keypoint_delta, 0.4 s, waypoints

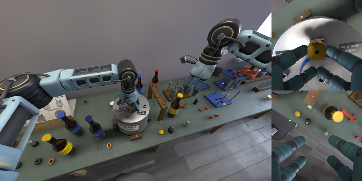R 253 301 312, 0 100 0, 65 0 76, 35, tips 18 -26 131, 19 26 131, -19 26 131, -19 -26 131. L -32 418 291, 0 100 0, -96 0 29, 22, tips 18 20 131, 19 -19 131, -19 -7 126, -19 7 127. Base. Head 0 45. Camera 1371, 0 71 70, 100 0 0

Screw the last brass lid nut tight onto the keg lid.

R500500500503500504497500497i500499499m500500500r500500500 L512500487533500515467500487t500491497i500517494m500503499r500497499
